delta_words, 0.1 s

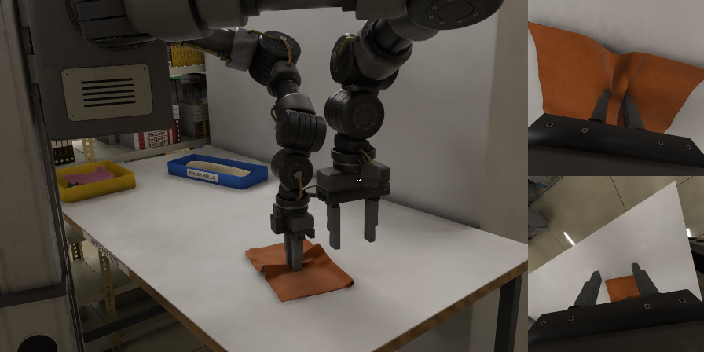R 133 354 796, 0 100 1, -93 1 -36, 55. L 45 500 1008, 0 100 0, 36 0 -93, 23. Base. Camera 514, -1 29 96, 100 4 0

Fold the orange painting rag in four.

R right 0 L down 2 tipaway 0 close 7 B500500500
